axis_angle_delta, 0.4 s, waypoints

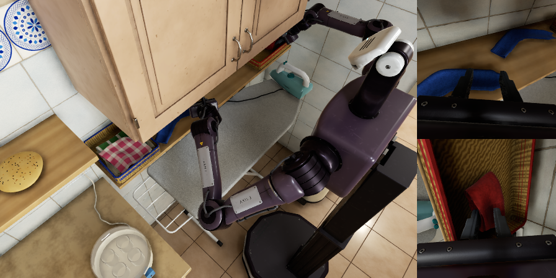R 658 -538 1177, 62 0 -78, 78 0 62, 24. L 618 92 1229, 75 -43 -50, -50 -87 0, 44. Base. Camera -4 674 2140, 41 -42 -81, -73 -68 -2

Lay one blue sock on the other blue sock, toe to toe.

right position: -4.2 0.5 5.7; rotation: -0.26 -0.94 0.23 13.0
left position: 0.0 0.0 0.0
base: 0.0 0.0 0.0
